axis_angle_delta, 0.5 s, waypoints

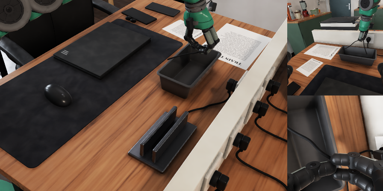R 875 -301 144, 24 -16 -96, 27 -94 22, 0, tips 0 -7 130, 12 2 131, -12 3 131. L 654 89 296, 78 -59 -22, -63 -76 -16, 126, tips 0 75 145, 12 -74 147, -12 -74 147. Camera 263 -936 683, 41 64 -65, 86 -50 5

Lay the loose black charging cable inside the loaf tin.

right position: 0.7 0.1 -0.1; rotation: -0.46 -0.82 -0.34 1.1; thumb: 0.0 1.5 -1.2; index: 0.0 -1.1 -0.8; middle: 0.0 -1.3 -0.9
left position: 0.0 0.0 0.0; rotation: -0.24 0.29 -0.93 0.1
